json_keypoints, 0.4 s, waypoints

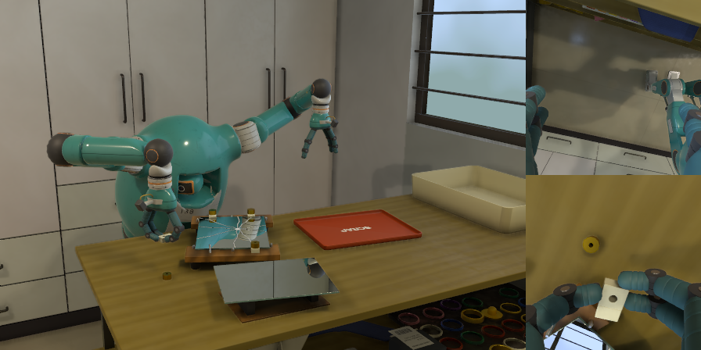R 534 -349 88, 0 0 -100, -93 -37 0, 15, tips 0 -18 129, 12 12 130, -12 16 131. L 270 450 171, -1 0 -100, 0 -100 0, 126, tips 0 75 145, 12 -74 147, -12 -74 147. Base. Camera 1816 -1011 640, -76 59 -26, 61 79 0
{"right": {"points": [534.2, -349.0, 207.6, 550.6, -342.8, 87.6, 518.2, -355.8, 87.6], "thumb": [0.0, -18.1, 129.3], "index": [11.5, 12.1, 129.6], "middle": [-11.5, 15.9, 131.0]}, "left": {"points": [270.6, 449.7, 290.6, 269.7, 376.9, 170.5, 269.7, 523.0, 170.8], "thumb": [0.0, 75.1, 145.4], "index": [11.5, -74.0, 146.6], "middle": [-11.5, -74.0, 146.6]}, "base": [0.0, 0.0, 0.000]}

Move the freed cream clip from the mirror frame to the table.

{"right": {"points": [510.9, -391.0, 204.0, 526.9, -391.7, 84.1, 495.5, -392.1, 84.0], "thumb": [0.0, -16.0, 129.0], "index": [11.5, 12.1, 129.4], "middle": [-11.5, 11.5, 128.6]}, "left": {"points": [270.5, 449.4, 290.8, 269.6, 376.6, 170.6, 269.6, 522.7, 170.9]}}
